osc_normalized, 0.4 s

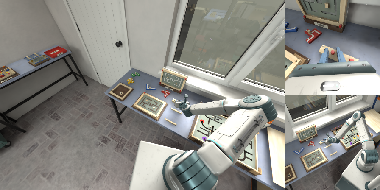R 629 -31 36, 80 15 -59, 18 -98 0, 26. Base. Camera -2 166 825, 62 14 -78, 22 -98 0

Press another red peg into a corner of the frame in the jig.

[0.002, 0.001, 0.000, -0.001, -0.002, -0.007, 1.00, 0.000, 0.000, 0.000]
